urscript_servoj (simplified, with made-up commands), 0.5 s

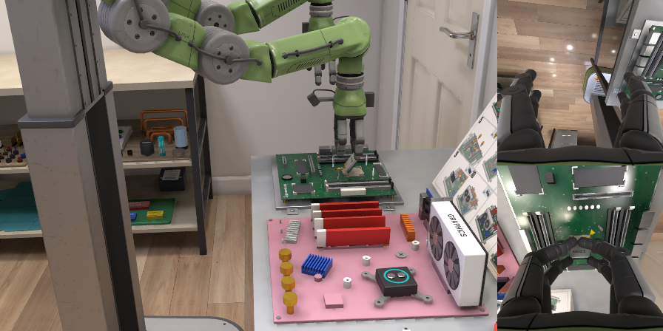R joints -32 5 44 45 142 116 80, 484 52 70, 0 0 -100, -5 100 0, 0, tips 18 -11 143, 18 4 141, -18 18 146, -18 -20 146. L joints 24 -18 64 68 62 -150 135, 435 356 168, 0 0 -100, 13 -99 0, 126, tips 18 74 147, 18 -74 147, -18 -74 147, -18 74 147. Torso joints 784. Base. Camera 368 -1186 588, -8 91 -41, 100 7 -4
right: servoj([-0.5510, 0.0897, 0.7677, 0.7920, 2.4732, 2.0209, 1.4011])
right: rq_move(255)
right: set_thumb([0.018, -0.011, 0.143])
right: set_index([0.018, 0.004, 0.141])
right: set_middle([-0.018, 0.018, 0.146])
right: set_ring([-0.018, -0.020, 0.146])
left: servoj([0.4206, -0.3162, 1.1128, 1.1825, 1.0784, -2.6169, 2.3613])
left: rq_move(0)
left: set_thumb([0.018, 0.074, 0.147])
left: set_index([0.018, -0.074, 0.147])
left: set_middle([-0.018, -0.074, 0.147])
left: set_ring([-0.018, 0.074, 0.147])
set_torso([0.784])
set_base([0.000, 0.000, 0.0000])

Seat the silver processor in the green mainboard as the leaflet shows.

right: servoj([-0.5545, 0.1025, 0.7348, 0.7897, 2.4922, 1.9744, 1.4203])
right: set_index([0.018, 0.005, 0.141])
right: set_middle([-0.018, 0.004, 0.140])
right: set_ring([-0.018, -0.003, 0.140])
